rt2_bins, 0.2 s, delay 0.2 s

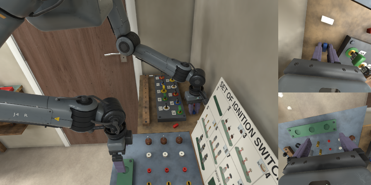R 90 -237 108, 0 0 -100, 0 100 0, 94. L 423 97 -12, 0 0 -100, -99 -13 0, 22. Base. Camera 211 -603 652, -8 80 -59, 99 2 -10

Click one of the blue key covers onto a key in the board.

0 128 128 128 128 128 128 0 128 128 128 128 128 128 255 128 128 128
